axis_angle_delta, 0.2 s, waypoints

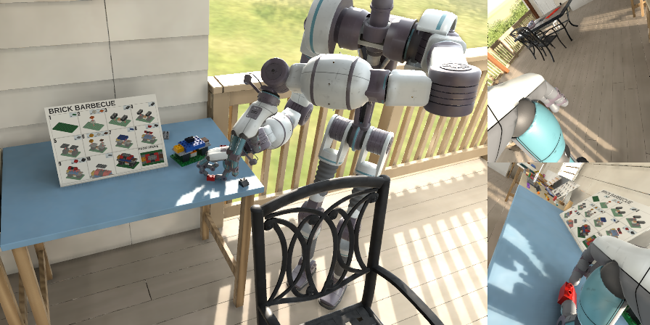R 442 -418 790, 14 -27 -95, 48 -82 31, 15, tips 24 32 133, 26 80 135, 9 54 90. L 682 -127 1126, 0 0 -100, -100 0 0, 119, tips 21 14 152, 30 -130 154, 6 -130 154. Base. Camera 1585 393 1803, -72 -42 -56, -54 84 7

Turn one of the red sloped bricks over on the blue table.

right position: 0.0 0.0 0.9; rotation: -0.96 -0.25 0.13 0.2; gripper: 1.2; thumb: 0.1 0.2 -0.1; index: 0.0 -0.3 -0.1; middle: 0.0 0.0 -0.4
left position: 0.0 0.0 0.0
base: 0.0 0.0 0.0
